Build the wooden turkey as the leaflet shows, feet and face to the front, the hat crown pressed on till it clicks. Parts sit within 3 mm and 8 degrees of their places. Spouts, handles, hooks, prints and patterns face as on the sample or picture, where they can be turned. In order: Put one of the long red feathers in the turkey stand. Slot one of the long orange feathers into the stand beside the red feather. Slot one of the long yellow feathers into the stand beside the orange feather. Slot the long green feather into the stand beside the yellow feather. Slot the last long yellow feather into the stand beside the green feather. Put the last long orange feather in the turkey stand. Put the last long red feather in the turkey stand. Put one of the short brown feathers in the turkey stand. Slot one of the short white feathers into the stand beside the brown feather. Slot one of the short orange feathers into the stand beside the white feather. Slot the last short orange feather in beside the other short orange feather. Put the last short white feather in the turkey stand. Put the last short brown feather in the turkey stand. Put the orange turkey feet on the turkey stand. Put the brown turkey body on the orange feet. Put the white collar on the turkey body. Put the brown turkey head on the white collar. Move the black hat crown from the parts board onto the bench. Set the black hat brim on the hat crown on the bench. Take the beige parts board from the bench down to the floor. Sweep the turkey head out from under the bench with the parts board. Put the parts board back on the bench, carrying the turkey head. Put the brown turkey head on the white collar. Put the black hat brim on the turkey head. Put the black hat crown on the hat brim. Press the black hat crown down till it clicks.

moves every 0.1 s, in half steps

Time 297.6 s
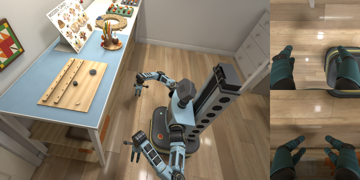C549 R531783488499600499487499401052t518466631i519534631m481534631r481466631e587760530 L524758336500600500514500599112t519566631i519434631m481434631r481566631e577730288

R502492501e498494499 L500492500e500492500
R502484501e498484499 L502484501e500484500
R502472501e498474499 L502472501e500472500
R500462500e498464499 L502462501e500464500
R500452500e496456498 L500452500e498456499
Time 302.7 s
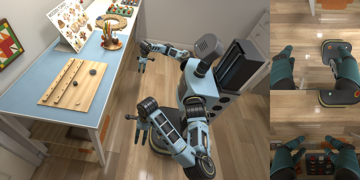C549 R531702488499600499487499401052t518466631i519534631m481534631r481466631e587680530 L524678336500600500514500599112t519566631i519434631m481434631r481566631e577650288

R500470500e498468499 L502470501e500470500
R502460501e498458499 L503460499e500460500
R502450501e498452499 L503450499e500450500
R502440501e496446498 L502440501e497444501
R503434499e494442498 L502432501e497438501
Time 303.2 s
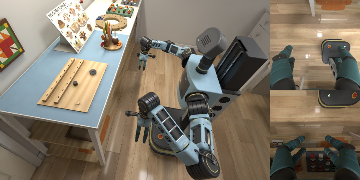C549 R530693488499600499487499401052t518466631i519534631m481534631r481466631e586672530 L524669336500600500514500599112t519566631i519434631m481434631r481566631e577642288

R503434499e494440498 L502434501e497438501
R503434499e494440498 L502434501e497438501
R502438501e496442498 L502440501e497440501
R502444501e498444499 L500444500e500444500
R502448501e498448499 L501448498e500446500
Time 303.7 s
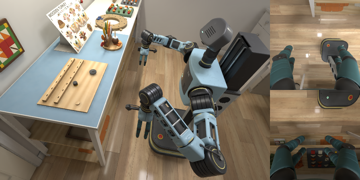C549 R531681488499600499487499401052t518466631i519534631m481534631r481466631e586660530 L524657336500600500514500599112t519566631i519434631m481434631r481566631e576630288

R502450501e498450499 L503448499e500448500
R502448501e496450498 L502448501e500450500
R502450501e496452498 L502450501e498452499
R502454501e498452499 L502454501e498454499
R500452500e499452497 L502452501e498452499
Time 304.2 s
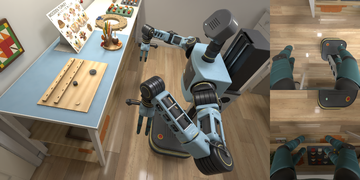C549 R531672488499600499487499401052t518466631i519534631m481534631r481466631e586651530 L524647336500600500514500599112t519566631i519434631m481434631r481566631e576621288

R500446500e498446499 L502446501e500446500
R502448501e498446499 L503446499e500446500
R503450499e498450499 L503450499e500448500
R503452499e498452499 L503450499e500450500
R502452501e499452497 L502452501e498452499
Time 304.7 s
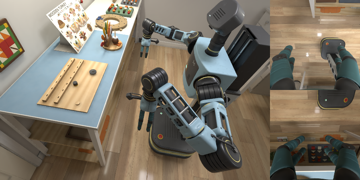C549 R530662488499600499487499401052t518466631i519534631m481534631r481466631e586641530 L524637336500600500514500599112t519566631i519434631m481434631r481566631e576611288

R502446501e498448499 L502446501e497446501
R502448501e498448499 L502448501e498448499
R502448501e498448499 L502448501e500448500
R502450501e498450499 L502448501e500448500
R502452501e498452499 L502452501e500450500
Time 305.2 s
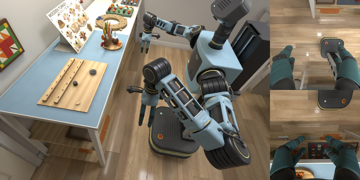C549 R530652488499600499487499401052t518466631i519534631m481534631r481466631e586631530 L524627336500600500514500599112t519566631i519434631m481434631r481566631e576601288

R502452501e496454498 L502450501e500452500
R502454501e496456498 L503454499e498454499
R502454501e497456497 L503454499e498454499
R503450499e499450497 L502450501e498450499
R503444499e498444499 L502446501e498444499
